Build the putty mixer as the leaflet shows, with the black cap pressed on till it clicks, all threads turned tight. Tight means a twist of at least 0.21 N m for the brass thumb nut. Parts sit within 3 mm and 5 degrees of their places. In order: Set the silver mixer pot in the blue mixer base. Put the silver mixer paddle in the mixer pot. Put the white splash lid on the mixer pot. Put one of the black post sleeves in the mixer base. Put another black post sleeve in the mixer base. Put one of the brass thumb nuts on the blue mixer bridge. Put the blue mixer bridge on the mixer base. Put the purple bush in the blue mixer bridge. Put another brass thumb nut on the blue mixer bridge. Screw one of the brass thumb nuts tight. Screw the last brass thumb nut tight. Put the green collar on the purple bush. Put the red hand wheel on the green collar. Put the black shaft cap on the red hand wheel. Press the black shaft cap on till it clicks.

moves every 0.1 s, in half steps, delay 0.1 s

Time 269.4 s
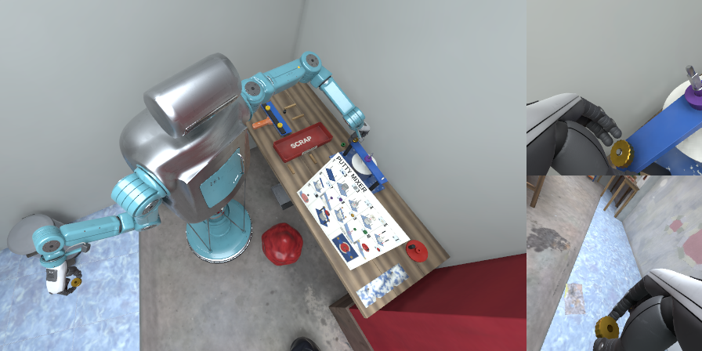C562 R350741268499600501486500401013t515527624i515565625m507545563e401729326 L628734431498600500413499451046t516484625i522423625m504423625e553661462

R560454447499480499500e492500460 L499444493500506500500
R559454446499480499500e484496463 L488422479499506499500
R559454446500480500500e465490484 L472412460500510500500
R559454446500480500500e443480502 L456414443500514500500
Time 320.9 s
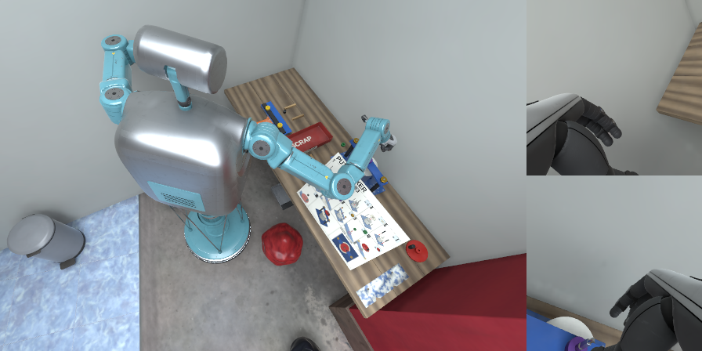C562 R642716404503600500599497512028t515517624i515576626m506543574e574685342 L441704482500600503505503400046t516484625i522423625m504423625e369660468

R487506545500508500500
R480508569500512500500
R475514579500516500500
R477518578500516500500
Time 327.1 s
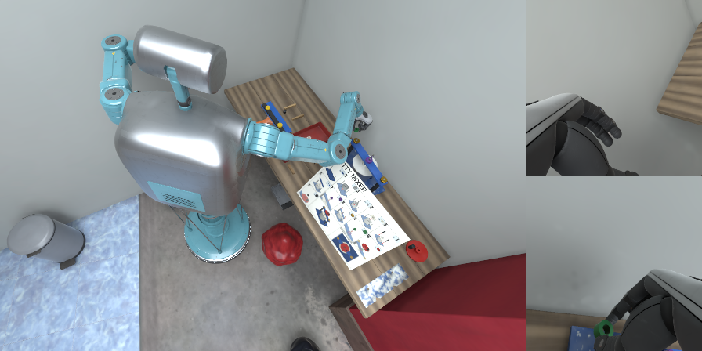C562 R631727442504600500599496489008t516530624i516560625m507545563e576688377 L441704482500600503505503400046t516484625i522423625m504423625e369660468

R516448437498486501500e523442424
R516466439500486500500e515446424
R515478441500486500500e507460430
R516484443501484502500e495490440
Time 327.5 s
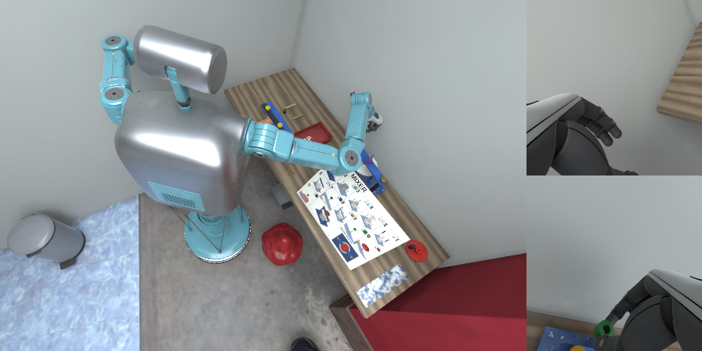C562 R634716430504600500600496499008t516530624i516560625m507545563e581676361 L441704482500600503505503400046t516484625i522423625m504423625e369660468

R515492441499484503500
R517496434498486501500
R520506425500484500500
R522516420500480500500
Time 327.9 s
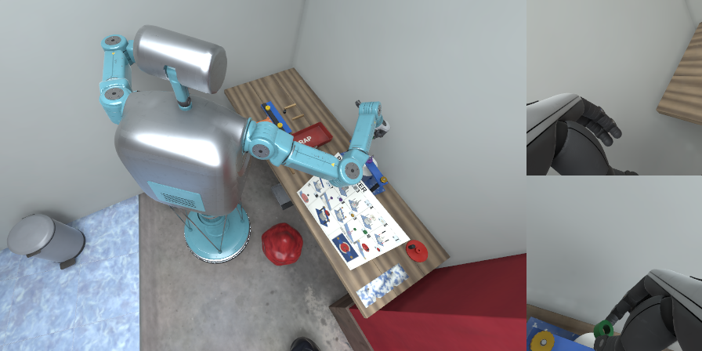C562 R637713418503600500599497510008t516530624i516560625m507545563e579678350 L441704482500600503505503400046t516484625i522423625m504423625e369660468

R520522431500484500500
R515522452499488498500
R508516476
hold
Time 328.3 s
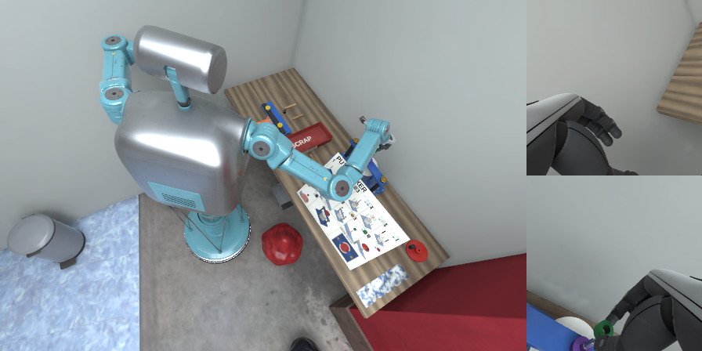C562 R641717404503600501598497522008t516530624i516560625m507545563e572687342 L441704482500600503505503400046t516484625i522423625m504423625e369660468

hold
hold
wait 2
R499500503
hold
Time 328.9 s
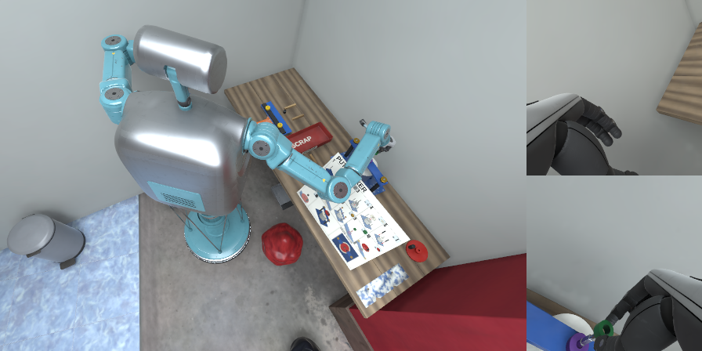C562 R642718403503600501597497523008t516530624i516560625m507545563e572688341 L441704482500600503505503400046t516484625i522423625m504423625e369660468

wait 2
R500502500
R500506500
R499510498
R499512498
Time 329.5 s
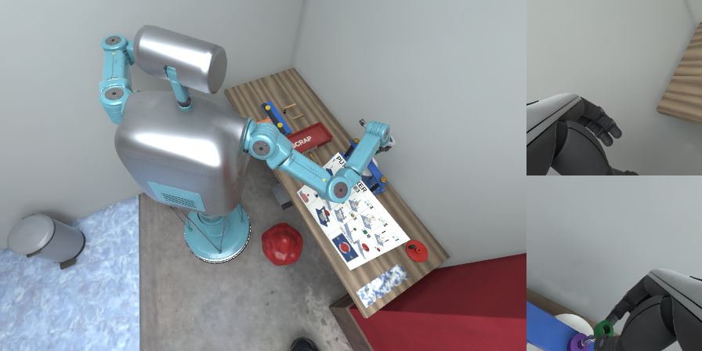C562 R641718403503600501597497523008t516530624i516560625m507545563e572688341 L441704482500600503505503400046t516484625i522423625m504423625e369660468

R499514498
R500514500
R500512500
R500510500
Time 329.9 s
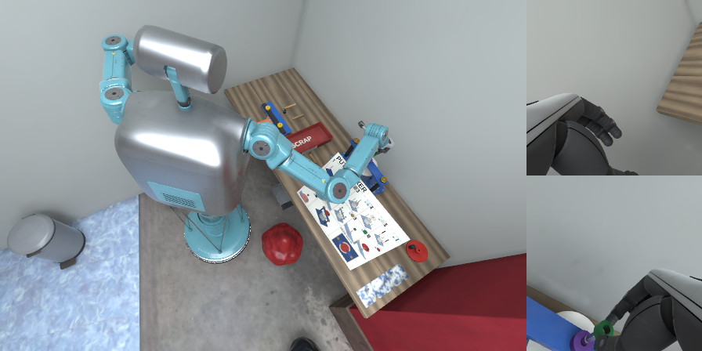C562 R641721403503600501597497523008t516530624i516560625m507545563e571689341 L441704482500600503505503400046t516484625i522423625m504423625e369660468

R500510500
R500512500
R500512500
R500512500
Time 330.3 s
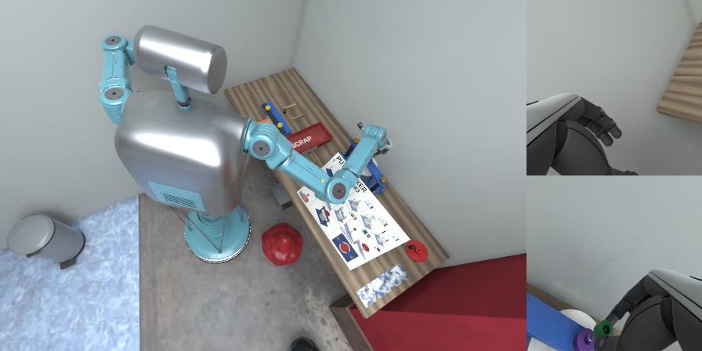C562 R641723403503600501597497523008t516530624i516560625m507545563e571690341 L441704482500600503505503400046t516484625i522423625m504423625e369660468

R500512500
R500512500
R500512500
R500512500
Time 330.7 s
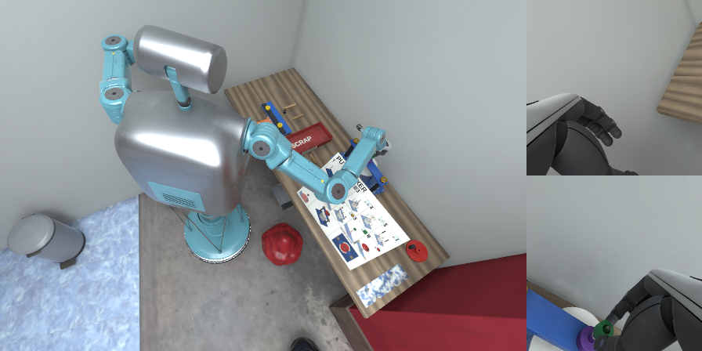C562 R641726403503600501597497523008t516530624i516560625m507545563e570691341 L441704482500600503505503400046t516484625i522423625m504423625e369660468

R500512500
R500512500
R500512500
R500512500e501496497
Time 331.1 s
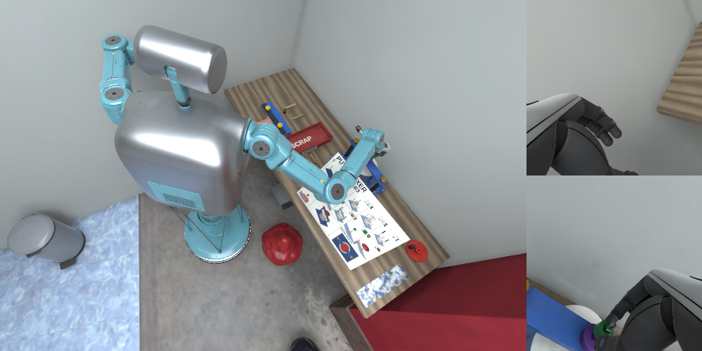C562 R641728403503600501597497523008t516530624i516560625m507545563e570692341 L441704482500600503505503400046t516484625i522423625m504423625e369660468

R500512500
R500512500
R498512501
R498512501
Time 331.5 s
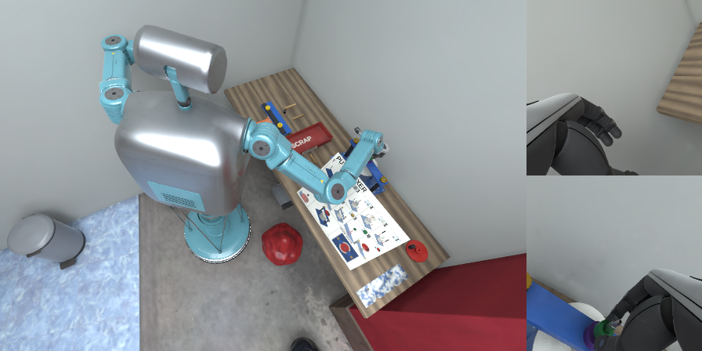C562 R641731403503600501597497523008t516530624i516560625m507545563e570691341 L441704482500600503505503400046t516484625i522423625m504423625e369660468

R500508500
hold
R500500500
hold
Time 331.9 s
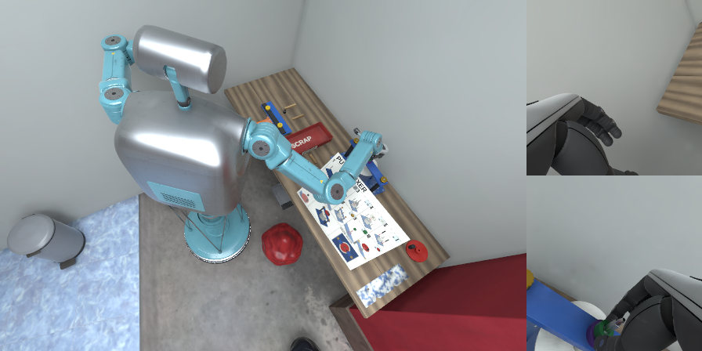C562 R641732403503600501597497523007t516530624i516560625m507545563e569692341 L440704482500600503505503400046t516484625i522423625m504423625e369660468

hold
hold
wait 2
Rt502508498i501493498
Rt500501500i500499500
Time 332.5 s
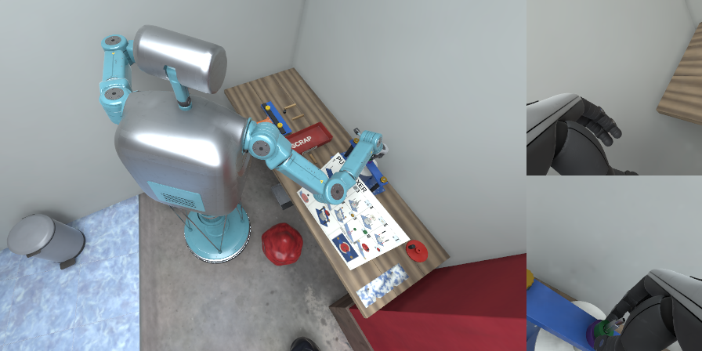C562 R641732403503600501597497523008t516530624i516560625m507545563e569692341 L441704482500600503505503400046t516484625i522423625m504423625e369660468

Rt500499500i500501500
Rt500498500i500501500
Rt500498500i500501500
Rt500497500i500502500
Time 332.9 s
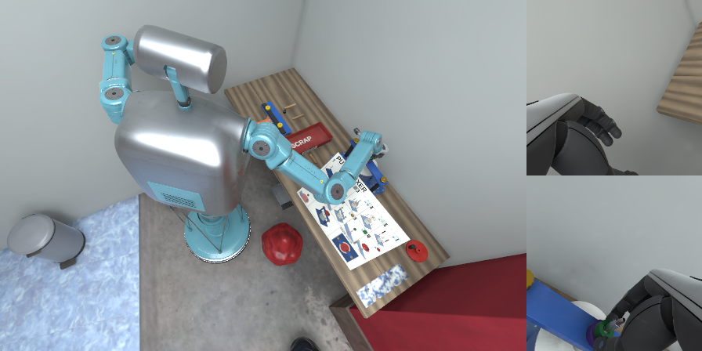C562 R641732403503600501597497523011t515528624i516562626m507545563e569692341 L441704482500600503505503400046t516484625i522423625m504423625e369660468

Rt500493500i500509500m500499503
Ri500510500m500497504
Ri499508500m500498507
Rm500500506
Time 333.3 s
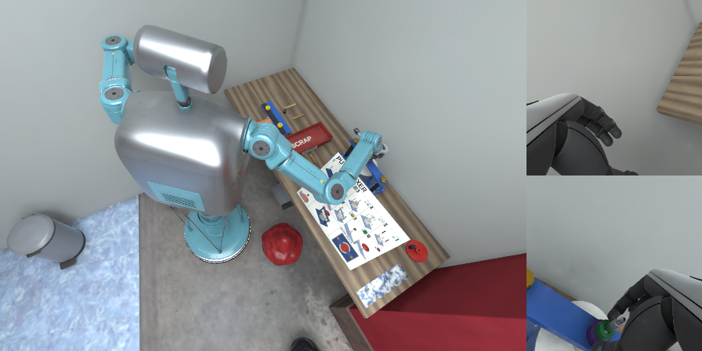C562 R641732403503600501597497523020t515522624i516571626m507543566e569692341 L441704482500600503505503400046t516484625i522423625m504423625e369660468

Rm499501506
Rm499501504
Rm500500502
Rm500501502
hold
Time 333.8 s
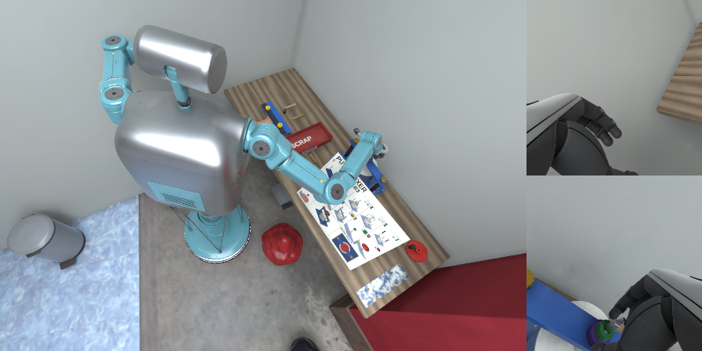C562 R641732403503600501597497523022t515521624i515573626m506543574e569692341 L441704482500600503505503400046t516484625i522423625m504423625e369660468

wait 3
R500492500
R500472500
R499446498
R501424496
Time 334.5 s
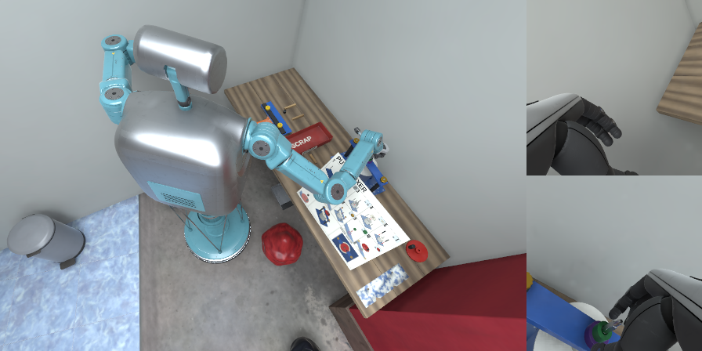C562 R641729403503600501597497523023t515521624i515573626m506544574e570691341 L441704482500600503505503400046t516484625i522423625m504423625e369660468

R500410494499498503500
R502404489
R501404485500498500500
R502406482500498500500
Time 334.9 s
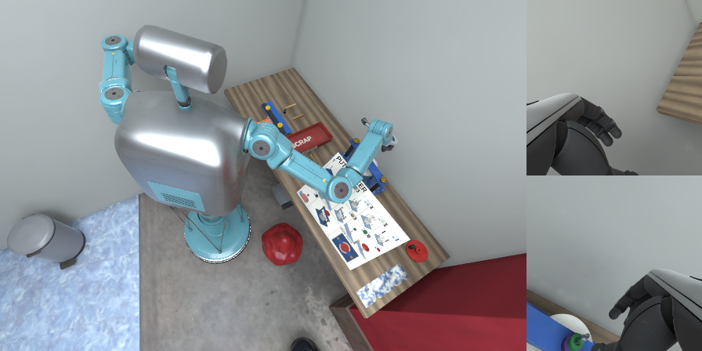C562 R641712402502600500597497523023t515521624i515573626m506544574e573686341 L441704482500600503505503400046t516484625i522423625m504423625e369660468

R503412478500496500500
R503426478
R503448480500498500500e508478499
R503474490
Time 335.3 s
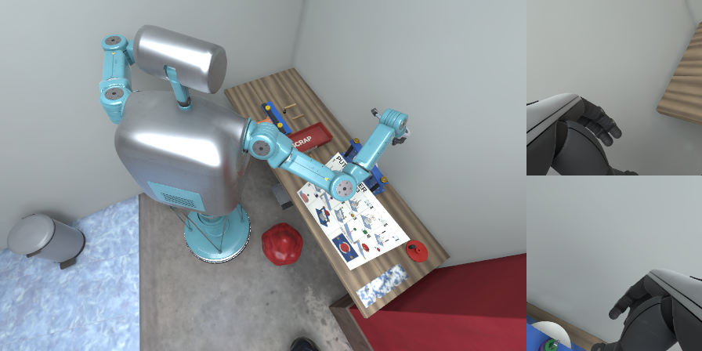C562 R642694397503600501597497526023t515521624i515573626m506544574e575681342 L441704482500600503505503400046t516484625i522423625m504423625e369660468

R501492497
hold
hold
Ri500501500
Rt500494501i501507501m500500508
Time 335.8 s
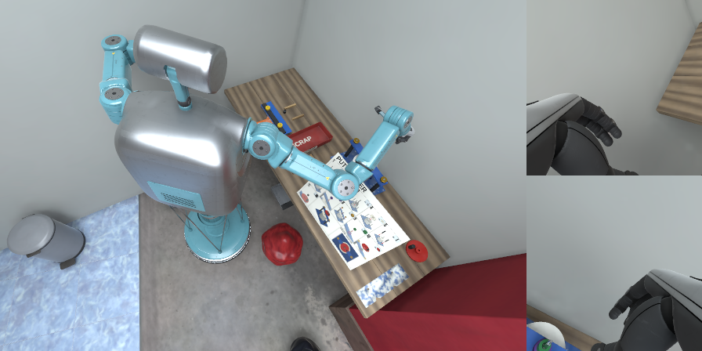C562 R642690396503600501597497526023t515521624i515573626m506544574e576679342 L441704482500600503505503400046t516484625i522423625m504423625e369660468

Rt500483501i502519501m499506527
Rt500473500i502526500m498532546
Rt500473498i502525497m498557541
Rt500482497i503515497m499556523
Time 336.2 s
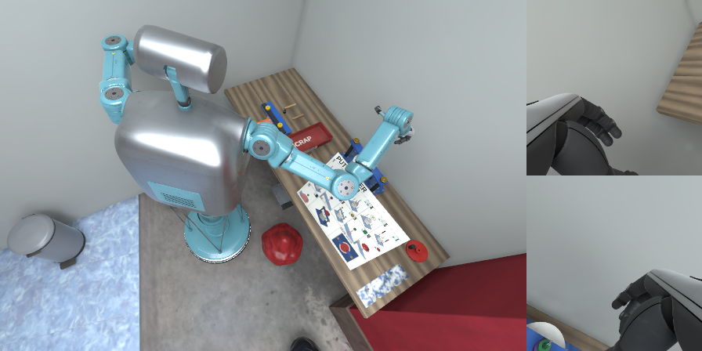C562 R642691396503600501597497526062t515500626i517596627m505558612e576679342 L441704482500600503505503400046t516484625i522423625m504423625e369660468

Ri504507499m499532505
Rm500514500
hold
hold
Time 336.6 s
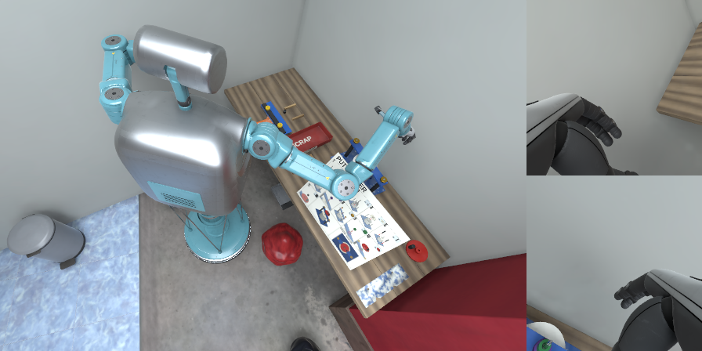C562 R642691396503600501597497526096t515488623i521605624m504604625e576679342 L441704482500600503505503400046t516484625i522423625m504423625e369660468

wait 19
B499500500
B494499502
B484496506
B472494510
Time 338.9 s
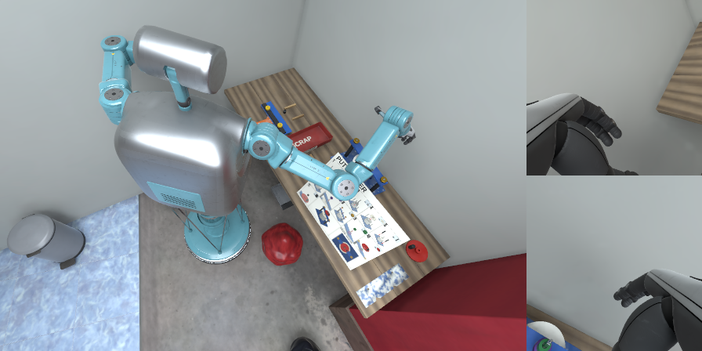C562 R642691396503600501596497526096t515488623i521605625m504606626e576679341 L440705481500600503506503400046t516484625i522423625m504423625e369660466

B461492514
B453490517
B446488520
B441487522
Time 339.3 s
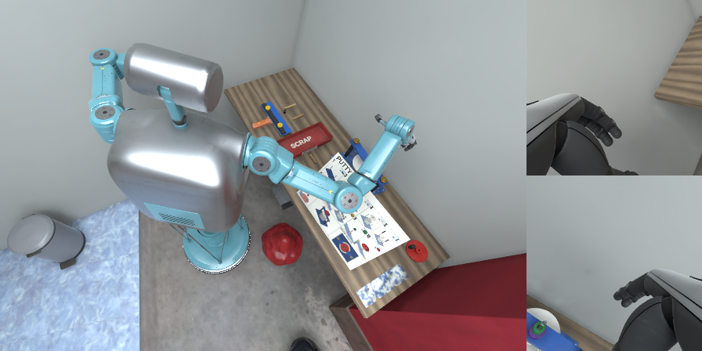C562 R640690386503600501595497531096t515488623i521605625m504606626e577679330 L435704462500600503510503401046t516484625i522423625m504423625e365660447

B437486523
B435485523
R499500498 B436485523
B439486523
